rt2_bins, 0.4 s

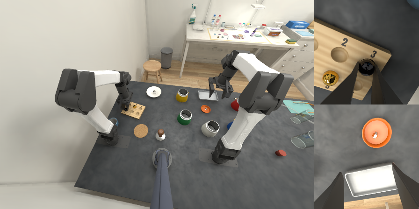R 395 -296 117, 1 2 -100, -2 100 2, 75. L 265 285 31, -1 0 -100, -3 100 0, 24. Camera -88 11 635, 57 9 -81, 16 -99 0

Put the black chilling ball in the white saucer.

0 128 128 128 128 128 128 0 157 111 164 125 121 168 187
